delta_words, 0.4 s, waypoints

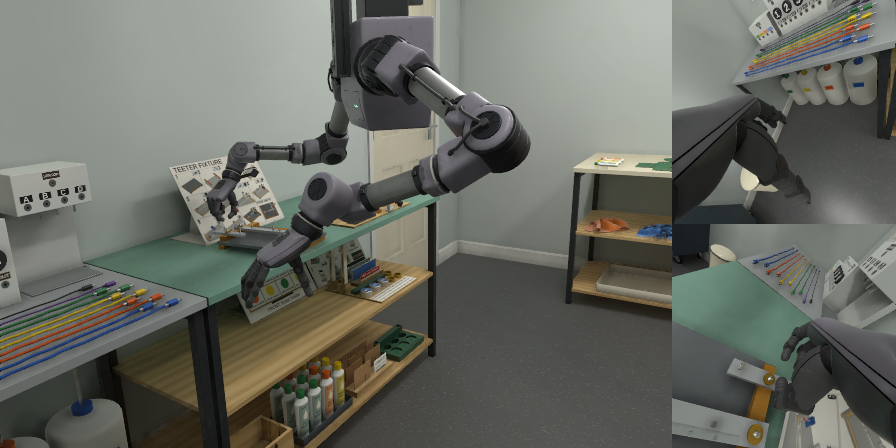R -390 448 1782, 2 100 -1, -58 1 -81, 13, tips 15 27 109, 23 66 110, 5 44 74, -11 40 66, -27 38 60. L -130 408 1009, 0 100 0, 99 0 17, 96, tips 15 12 123, 26 -105 124, 5 -106 125, -16 -106 122, -40 -102 103. Base. Camera 541, -1 26 97, 100 4 0

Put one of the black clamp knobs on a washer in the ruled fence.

R right 0 tipaway 0 open 19t500484514i502521515m500512530r500501499l500500500 L right 0 B500500500
